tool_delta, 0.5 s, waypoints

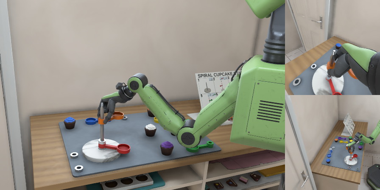R -143 505 1097, -32 91 -28, -65 0 76, 15, tips 15 25 124, 16 66 126, 6 45 63, -10 44 55. Base. Camera 671, 2 34 94, 100 -5 0

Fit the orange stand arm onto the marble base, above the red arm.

R472500558500500500485t502521494i502479493m500500500r500500500 B500500500
